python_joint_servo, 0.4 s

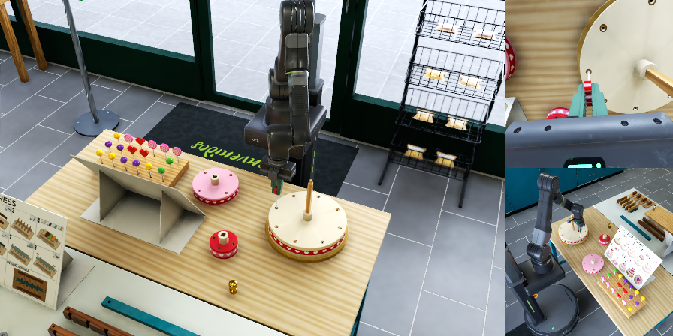R joints -29 38 101 -1 39 29, 471 152 151, 3 1 -100, -2 100 1, 8. Torso joints 531. Base. Camera 1646 633 1346, -68 -33 -65, -43 90 -1
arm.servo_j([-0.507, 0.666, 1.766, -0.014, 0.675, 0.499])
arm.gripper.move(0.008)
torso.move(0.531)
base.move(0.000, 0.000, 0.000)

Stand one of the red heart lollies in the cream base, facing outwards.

arm.servo_j([-0.507, 0.718, 1.774, -0.016, 0.614, 0.500])
arm.gripper.move(0.000)
